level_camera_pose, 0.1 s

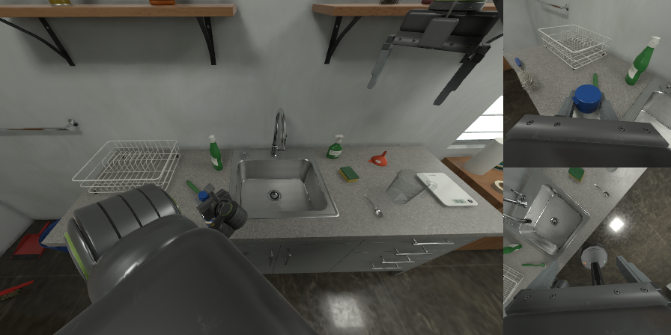R 316 137 366, 0 100 0, 72 0 -69, 110. L -189 555 390, -64 45 62, 69 0 72, 39. Camera 1652, 0 71 71, 100 0 0
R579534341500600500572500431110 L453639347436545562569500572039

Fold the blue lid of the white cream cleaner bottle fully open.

R579535342500600500572500431110 L453640348436545562569500572029
